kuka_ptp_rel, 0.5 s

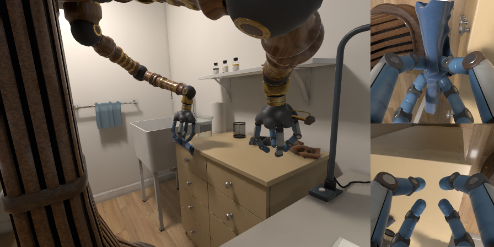R joints 78 67 -109 111 59 -66 -96, 614 -363 254, 24 14 -96, -71 70 -7, 40, tips 0 -30 179, 30 0 179, 0 30 178, -30 0 178. L joints 46 71 -117 106 77 -77 -70, 500 168 199, -25 0 -97, 69 70 -18, 26, tips 0 23 178, 22 0 177, 1 -23 178, -25 1 178. Torso joints 463. Base. Camera 0 -781 494, 48 86 -18, 86 -50 -7

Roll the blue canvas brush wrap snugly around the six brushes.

R: GRIP(39.7)
L: PTP_REL {A1 -0.16, A2 -0.71, A3 -0.45, A4 -1.07, A5 -0.39, A6 0.40, A7 -0.55}
L: GRIP(23.5)
